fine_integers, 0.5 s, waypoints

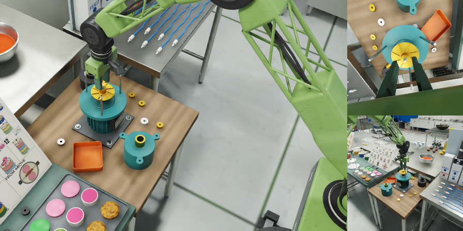R 920 2 221, 0 0 -100, -1 100 0, 33. Base. Camera 418 722 1190, 19 -59 -78, -88 -45 12
92029,197,22051,110,-31402,28,3301,0,0,0

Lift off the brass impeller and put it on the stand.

91943,222,19427,14,-31398,-8,3301,1,-12,-1
